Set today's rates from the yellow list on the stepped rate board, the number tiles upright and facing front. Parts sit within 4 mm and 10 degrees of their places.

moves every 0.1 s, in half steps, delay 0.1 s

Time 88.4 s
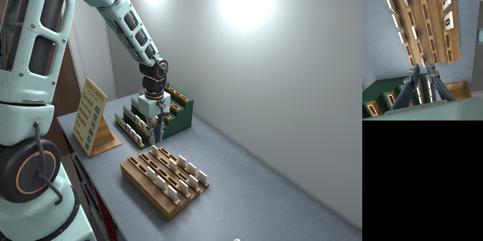C536 R481636402500600500429500430022e448498356

hold
R500500500
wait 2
R496516501
R493536501
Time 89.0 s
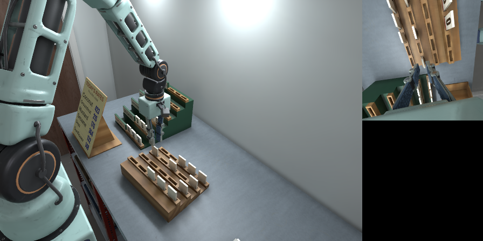C536 R481637403500600500429500430022e448499358

R494548502
R498548501
R500538500
R500522500500500500478
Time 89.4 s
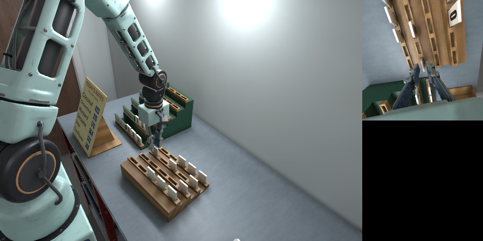C536 R480645403500600499429500430022e450503363

R500510500
hold
hold
hold
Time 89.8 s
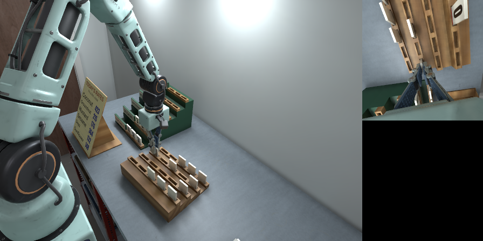C536 R480649403500600499429500430005e451505365

hold
R500498500
R500488500
R500474503500496500500
